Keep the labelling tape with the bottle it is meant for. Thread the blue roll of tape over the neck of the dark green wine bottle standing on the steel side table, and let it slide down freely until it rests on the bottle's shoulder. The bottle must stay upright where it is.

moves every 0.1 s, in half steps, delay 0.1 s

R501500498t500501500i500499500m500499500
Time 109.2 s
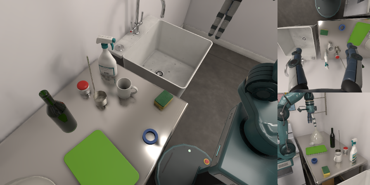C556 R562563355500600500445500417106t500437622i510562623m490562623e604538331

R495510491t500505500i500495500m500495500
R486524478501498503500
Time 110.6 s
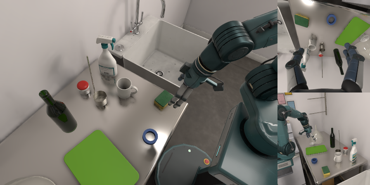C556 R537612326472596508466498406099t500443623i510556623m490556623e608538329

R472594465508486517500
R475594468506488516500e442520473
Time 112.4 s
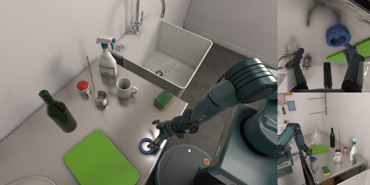C556 R526678312454588509482500402099t500443622i510556623m490556623e573575312

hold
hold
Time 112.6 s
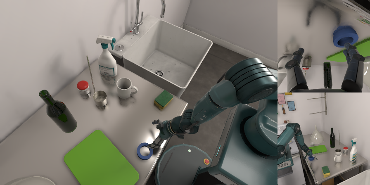C556 R526678312454588509482500402099t500443622i510556623m490556623e573575312

R502498501
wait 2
R494498489
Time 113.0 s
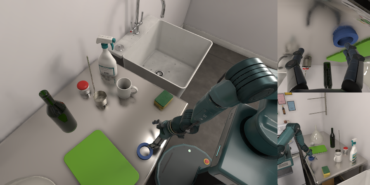C556 R526678312454588509482500402099t500443622i510556623m490556623e573575312

R488498474e476494485
R483498461500498500500e469494477
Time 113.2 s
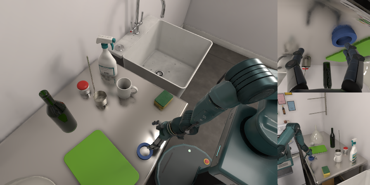C556 R525678310454588509482500402099t500443622i510556623m490556623e573575311

R479500455e470500470
R478504452e469502468
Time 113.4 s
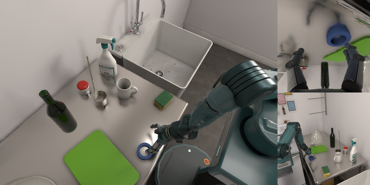C556 R523678306454588508483500401099t500443622i510556623m490556623e569574309

R480510453
R485522466
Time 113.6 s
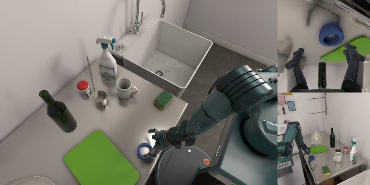C556 R521679300454588508483500401099t500443622i510556623m490556623e566574305

R491532481
R498534490
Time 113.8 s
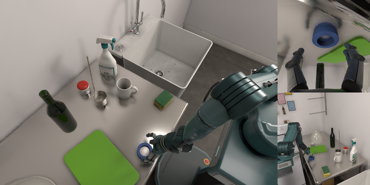C556 R519682297454588509483501401099t500443622i510556623m490556623e563577302

R501530498
R502522501
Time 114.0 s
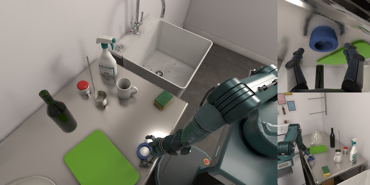C556 R518686296454588509483501401099t500443622i510556623m490556623e562580301

R504516502
hold
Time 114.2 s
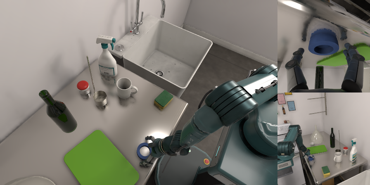C556 R518688296454588508483500401099t500443622i510556623m490556623e561583301

R502500501
hold
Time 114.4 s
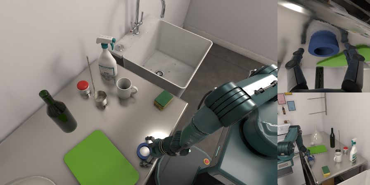C556 R518689296454588508483500401099t500443622i510556623m490556623e561584301

R502500501
Rt500505500i500496500m500496500
Rt500512500i500488500m500488500
Rt500511500i500488500m500488500
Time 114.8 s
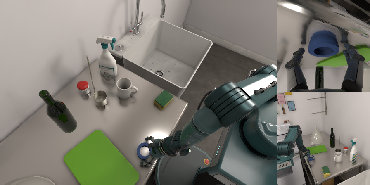C556 R518689296454588508483500401094t500446623i510554623m490554623e561584301

Rt500508500i500488500m500489500
R502500501500498500500t500505500i500488500m500488500
